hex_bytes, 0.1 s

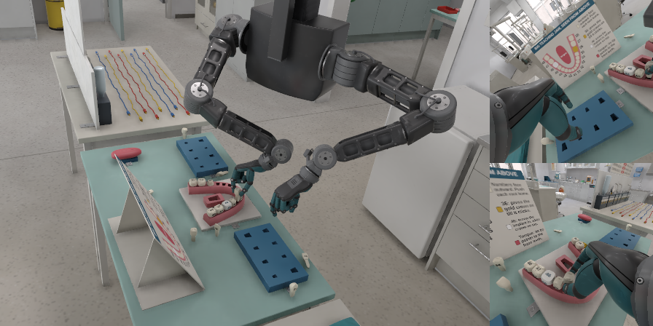R 66 990 1310, -25 88 -39, -81 3 59, 9, tips 15 29 124, 15 61 125, 7 45 63, -10 43 56. L 208 910 1116, 0 100 -1, 90 0 43, 28, tips 15 -17 124, 15 -77 125, 6 -43 74, -10 -40 66. Base. Camera 1082, 5 55 83, 100 -9 0

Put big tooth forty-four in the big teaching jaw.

8008058107F48107F9FFF800800800800800800800800800800800800800800800800800800B4C800800800800800800800800800800800800800800800
